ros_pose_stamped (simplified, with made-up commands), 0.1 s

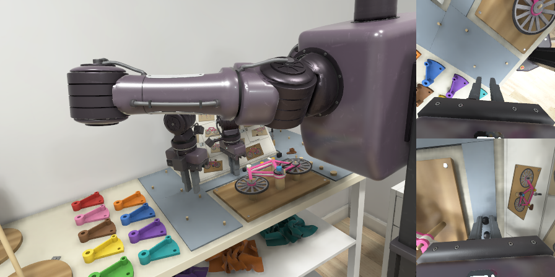R 550 25 820, 0 0 -100, 100 -5 0, 15. L 390 281 930, 0 0 -100, -89 -45 0, 19. Base. Camera -305 587 1376, 81 -44 -37, -52 -84 -13
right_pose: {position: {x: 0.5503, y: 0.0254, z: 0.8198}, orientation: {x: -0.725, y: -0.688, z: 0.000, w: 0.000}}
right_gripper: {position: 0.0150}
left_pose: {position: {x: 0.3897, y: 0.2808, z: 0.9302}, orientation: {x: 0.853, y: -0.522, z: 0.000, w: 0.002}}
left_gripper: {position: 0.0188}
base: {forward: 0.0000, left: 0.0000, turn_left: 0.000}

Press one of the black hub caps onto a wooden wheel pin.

right_pose: {position: {x: 0.5497, y: 0.0257, z: 0.8239}, orientation: {x: -0.725, y: -0.688, z: 0.000, w: 0.000}}
right_gripper: {position: 0.0000}
left_pose: {position: {x: 0.3896, y: 0.2806, z: 0.9303}, orientation: {x: 0.853, y: -0.522, z: 0.000, w: 0.002}}
